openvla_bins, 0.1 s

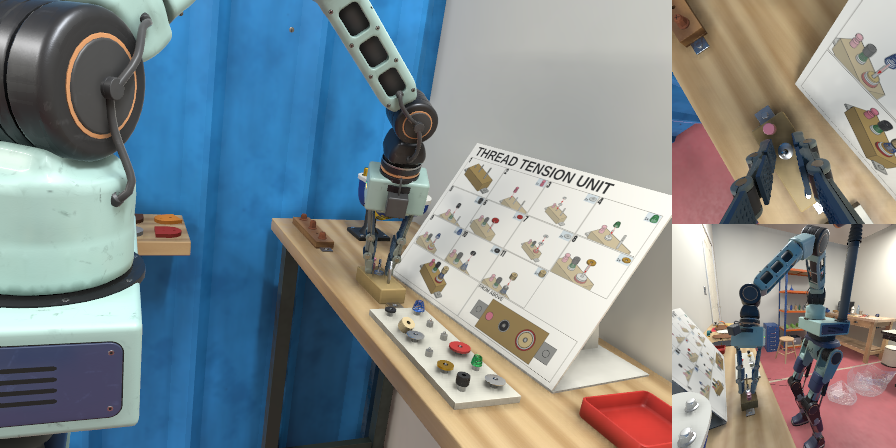R 79 66 1002, -12 81 57, 99 12 4, 24. Base. Camera 372, 12 -96 -27

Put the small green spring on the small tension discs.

128 126 127 128 128 128 58 128 128 128
